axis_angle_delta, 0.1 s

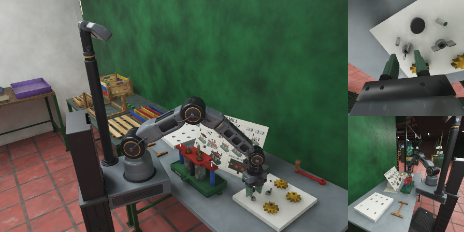R 531 -248 74, -1 0 -100, 100 2 -1, 38. Base. Camera -99 -1101 918, 28 87 -40, 94 -33 -7

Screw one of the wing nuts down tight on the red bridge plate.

position: 0.1 0.0 -0.5; rotation: 0.00 0.00 1.00 0.5
